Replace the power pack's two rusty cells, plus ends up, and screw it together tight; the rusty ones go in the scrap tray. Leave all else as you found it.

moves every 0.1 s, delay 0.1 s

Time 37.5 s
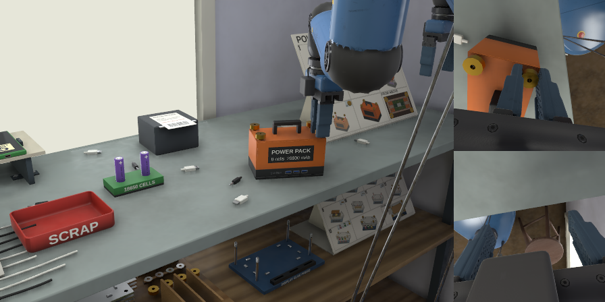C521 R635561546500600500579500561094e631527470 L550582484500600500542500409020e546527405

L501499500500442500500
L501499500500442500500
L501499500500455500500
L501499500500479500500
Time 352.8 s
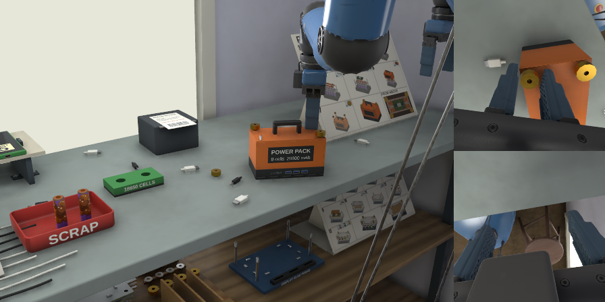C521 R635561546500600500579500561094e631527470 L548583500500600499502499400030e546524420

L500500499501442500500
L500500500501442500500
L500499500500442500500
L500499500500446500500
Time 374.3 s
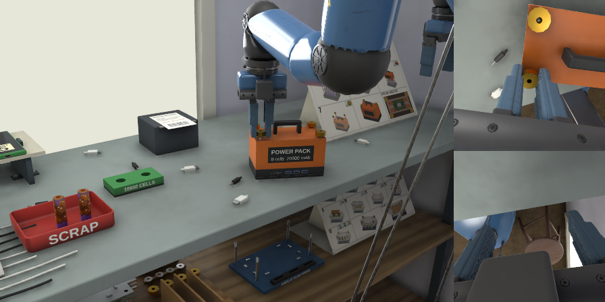C521 R635561547500600500579500561094e631527470 L518581480501600500600499508020e542528403

hold
L501501499
hold
hold
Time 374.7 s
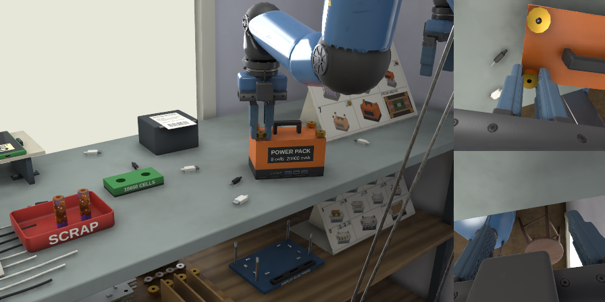C521 R635561546500600500579500561094e631527470 L518582480500600500600500508020e542527403

L501501499500525500500
L501501499500550500500
L501501499500558500500
L501501499500559500500
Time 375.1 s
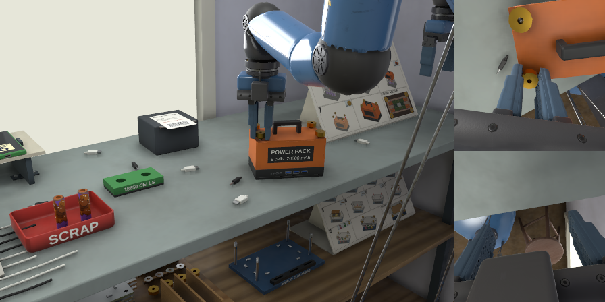C521 R635561546500600500579500561094e631527470 L518582480500600500592500461020e542528403

L501501499500559500500
L501501499500559500500
L501501499500559500500
L501501499500559500500
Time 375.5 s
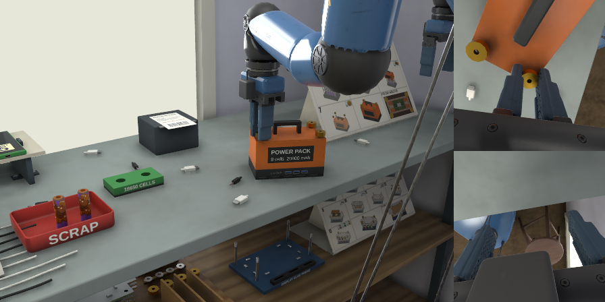C521 R635561546500600500579500561094e631527470 L518582480500600500527500404020e542528403

L501501499500559500500
L501501499500559500500
L501501499500559500500
L501501499500559500500
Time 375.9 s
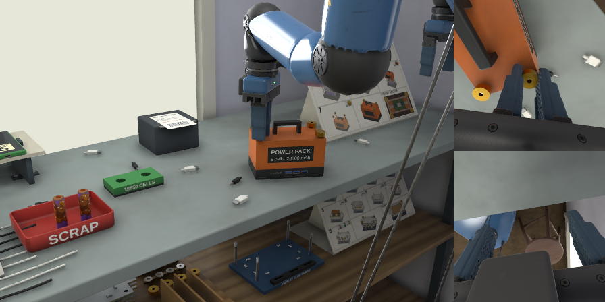C521 R635561546500600500579500561094e631527470 L518582480500600500442500419020e542528403

L501501500500559500500
L501501500500559500500
L501501500500559500500
L501501500500559500500
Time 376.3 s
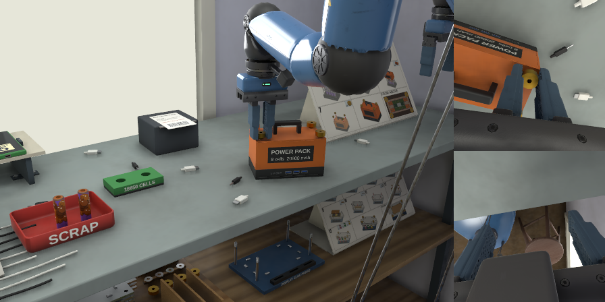C521 R635561546500600500579500561094e631527470 L518582480500600500400500495020e542528403

L501501500500559500500
L501501500500559500500
L501501499500559500500
L501501499500559500500
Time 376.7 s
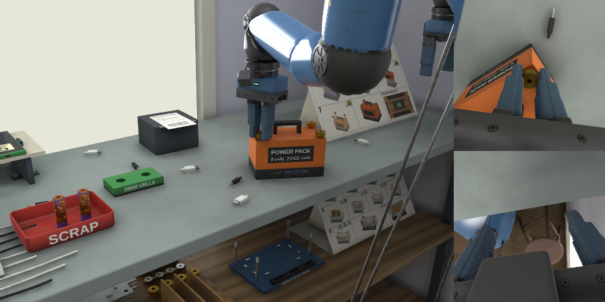C521 R635561546500600500579500561094e631527470 L518582480500600500434500575020e542528403

L501501500500559500500
L501501500500559500500
L501501499500559500500
L501501499500559500500
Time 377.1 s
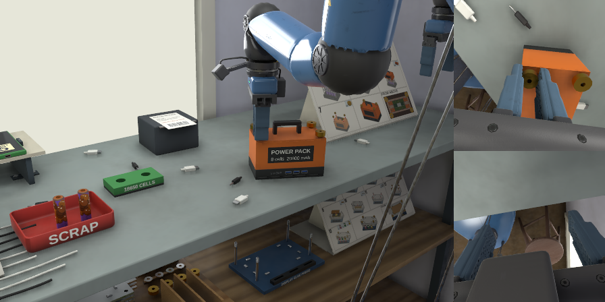C521 R635561546500600500579500561094e631527470 L518582480500600500517500598020e542528403

L501501499500559500500
L501501499500555500500
L501501499500534500500
L501501499500512500500
